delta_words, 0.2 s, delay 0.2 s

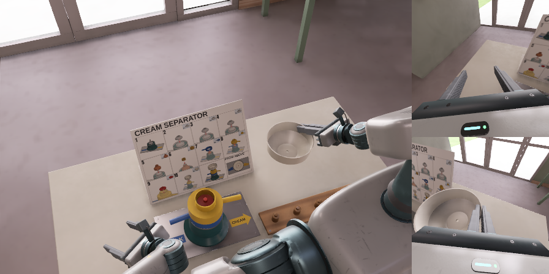R 335 1140 971, -56 56 61, 76 8 64, 6. L -268 1098 527, -66 57 49, 60 0 80, 82. Camera 2130, -1 77 63, 100 2 0

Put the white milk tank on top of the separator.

R left 84 up 48 near 73 ccw 7 close 6 L right 0 tipaway 0
